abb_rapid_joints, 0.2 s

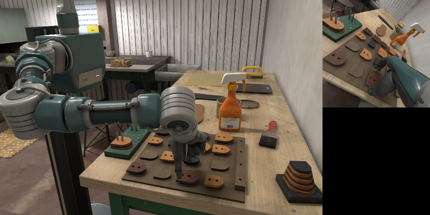R joints 75 45 -71 68 113 -85 -78, 588 -202 951, 0 -1 -100, -13 99 -1, 60, tips 15 9 124, 24 84 125, 7 84 125, -10 41 66, -22 39 60. Torso joints 696. Camera 781 -703 1314, -42 84 -35, 90 44 -3
MoveAbsJ [75.0,45.2,-71.5,67.8,112.8,-84.6,-77.7], vmax, fine, tool0;
g_MoveTo 59.8;
Set_thumb [15.1,9.1,124.1];
Set_index [24.0,83.7,125.2];
Set_middle [6.7,84.0,125.5];
Set_ring [-10.0,40.6,66.0];
Set_little [-21.6,39.1,59.8];
Set_torso [695.6];

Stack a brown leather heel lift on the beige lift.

MoveAbsJ [73.9,44.5,-71.5,66.8,112.3,-83.7,-78.6], vmax, fine, tool0;
g_MoveTo 58.9;
Set_thumb [15.0,10.1,124.1];
Set_index [24.0,82.7,125.2];
Set_middle [6.6,84.2,125.5];
Set_ring [-10.1,40.6,66.1];
Set_little [-20.7,39.6,59.3];
